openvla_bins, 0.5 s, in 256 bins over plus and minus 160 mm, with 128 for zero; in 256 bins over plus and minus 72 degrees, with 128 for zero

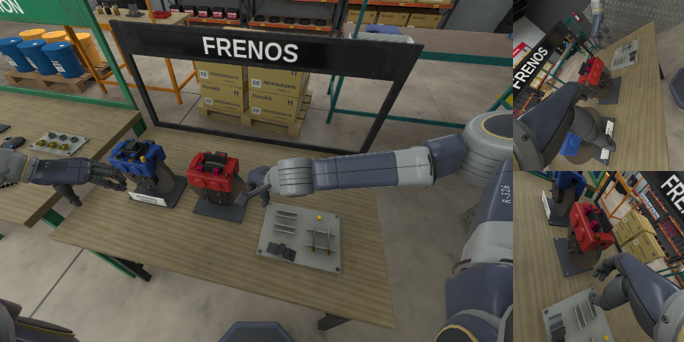R 8 76 622, 1 65 76, -48 -67 57, 32, tips 15 23 125, 24 70 126, 6 70 125, -10 40 66, -21 39 60. L -412 62 565, 13 57 81, -92 37 -11, 96, tips 15 12 123, 21 -106 124, 4 -106 125, -13 -107 122, -28 -104 102. Base. Head 0 49. Camera 744, 0 -66 -75

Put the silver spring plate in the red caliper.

176 207 148 127 97 93 84 128 128 128 128 128 128 128 128 128 128 128 128 128 128 128 128 128 128 128 128 128 255 128 128 128 128 128 128 128 128 128 128 128 128 128 128 128 128 128 128 128 128
